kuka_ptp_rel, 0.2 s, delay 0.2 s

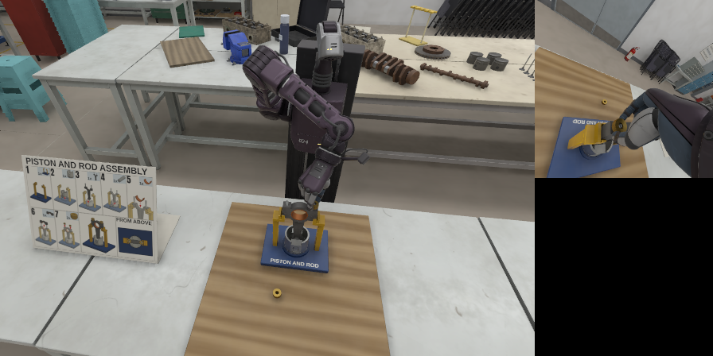R joints 139 -1 -120 95 103 -73 108, 475 73 229, 0 0 -100, 92 -39 0, 11, tips 12 23 105, 13 56 105, 5 36 56, -8 33 50, -18 33 45. Torso joints 560. Base. Camera 998 111 789, -70 -23 -68, -30 95 0

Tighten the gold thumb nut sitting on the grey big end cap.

PTP_REL {A1 -3.94, A2 7.48, A3 3.24, A4 2.70, A5 -2.77, A6 8.60, A7 -20.66}
GRIP(14.3)
SET_ring({ring_x 0.0, ring_y 0.0, ring_z 0.9})
